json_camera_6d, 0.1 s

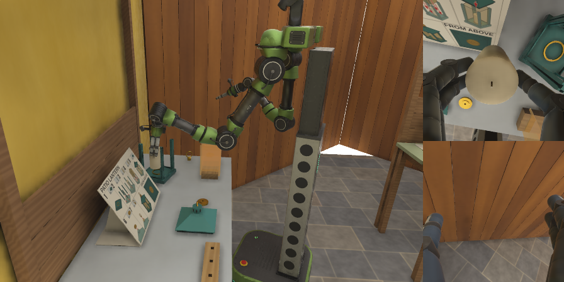R 103 -335 2113, -38 2 92, 81 -48 35, 126, tips 0 -75 146, 12 74 147, -12 74 147. L -290 50 1529, -16 93 34, -7 -35 93, 47, tips 0 32 144, 12 -32 146, -12 -32 147. Base. Camera 875, 2 -93 -37
{"right": {"position": [0.103, -0.335, 2.113], "rotation": [-0.450, -0.878, -0.166, 0.807, -0.479, 0.346], "gripper": 0.126, "thumb": [0.000, -0.075, 0.146], "index": [0.012, 0.074, 0.147], "middle": [-0.012, 0.074, 0.147]}, "left": {"position": [-0.290, 0.050, 1.529], "rotation": [-0.984, -0.128, -0.122, -0.070, -0.352, 0.933], "gripper": 0.047, "thumb": [0.000, 0.032, 0.144], "index": [0.012, -0.032, 0.146], "middle": [-0.012, -0.032, 0.147]}, "base": [0.000, 0.000, 0.000]}

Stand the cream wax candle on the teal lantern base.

{"right": {"position": [0.103, -0.335, 2.113], "rotation": [-0.449, -0.878, -0.166, 0.807, -0.478, 0.346], "gripper": 0.126, "thumb": [0.000, -0.075, 0.146], "index": [0.012, 0.074, 0.147], "middle": [-0.012, 0.074, 0.147]}, "left": {"position": [-0.322, 0.033, 1.592], "rotation": [-0.984, -0.173, -0.039, 0.025, -0.355, 0.935], "gripper": 0.032, "thumb": [0.000, -0.005, 0.129], "index": [0.012, 0.000, 0.136], "middle": [-0.012, -0.001, 0.136]}, "base": [0.000, 0.000, 0.000]}
